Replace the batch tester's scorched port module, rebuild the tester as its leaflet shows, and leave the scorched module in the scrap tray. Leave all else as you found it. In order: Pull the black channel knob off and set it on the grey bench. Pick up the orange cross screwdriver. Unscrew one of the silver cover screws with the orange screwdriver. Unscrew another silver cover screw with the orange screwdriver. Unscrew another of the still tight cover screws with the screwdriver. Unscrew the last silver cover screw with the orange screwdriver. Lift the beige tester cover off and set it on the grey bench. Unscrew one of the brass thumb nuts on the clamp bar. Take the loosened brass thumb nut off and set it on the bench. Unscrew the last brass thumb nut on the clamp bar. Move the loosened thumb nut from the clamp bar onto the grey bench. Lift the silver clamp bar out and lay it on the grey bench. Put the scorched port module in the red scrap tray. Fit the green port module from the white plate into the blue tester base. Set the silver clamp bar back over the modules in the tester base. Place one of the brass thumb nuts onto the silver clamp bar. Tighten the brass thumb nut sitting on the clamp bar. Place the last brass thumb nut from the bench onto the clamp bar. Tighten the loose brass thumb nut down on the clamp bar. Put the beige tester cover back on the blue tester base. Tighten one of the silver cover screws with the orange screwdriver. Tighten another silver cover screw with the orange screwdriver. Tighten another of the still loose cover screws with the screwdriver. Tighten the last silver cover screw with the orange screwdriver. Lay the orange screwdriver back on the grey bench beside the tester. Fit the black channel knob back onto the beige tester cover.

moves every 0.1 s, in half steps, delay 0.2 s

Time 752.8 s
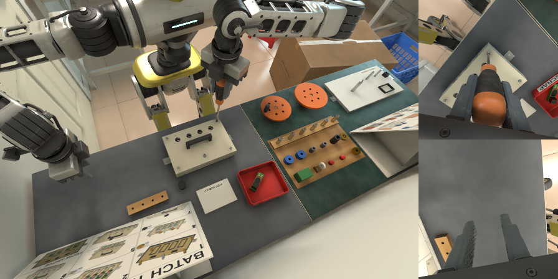C561 R424637297500600500459500591032e365583339 L514614350500600499579500439029e582570373

L502498500500450500500
L502498498500400500500e503474510
L502500498500382500500
L502500500500382500500
L502500502500382500500e497472510
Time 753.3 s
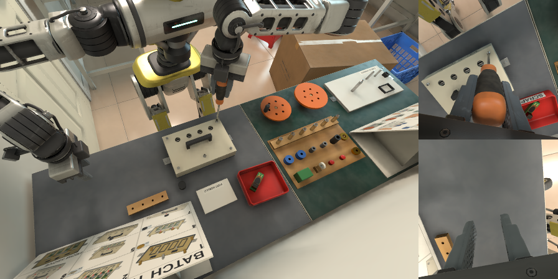C561 R424637297500600500459500591032e365583339 L514613349500600499598500482029e582567374

L502500502500382500500
L500498500500382500500e497468512
L500498500500380500500
L500500500500380500500
L500500502500382500500e493468512
